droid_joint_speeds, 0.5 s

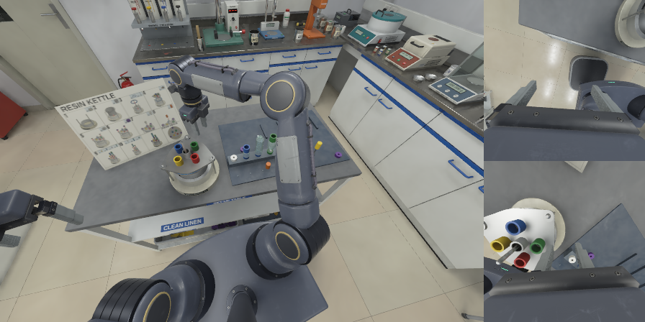R joints -12 45 22 63 -33 85 -7, 550 -53 199, 0 0 -100, 68 -74 0, 42. L joints -22 -19 -20 106 -26 93 2, 271 340 286, 0 0 -100, 0 -100 0, 110. Torso joints 486. Base. Head -22 55. Camera 39 -26 659, 53 -22 -82, -37 -93 0

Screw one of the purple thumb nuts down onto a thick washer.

[0.51, -0.50, 0.06, 0.61, 0.05, -0.23, -0.32, 0.62, 0.00, 0.00, 0.00, 0.00, 0.00, -0.01, 0.00, 0.00, 0.002, 0.000, 0.000, 0.000, 0.00, 0.00]
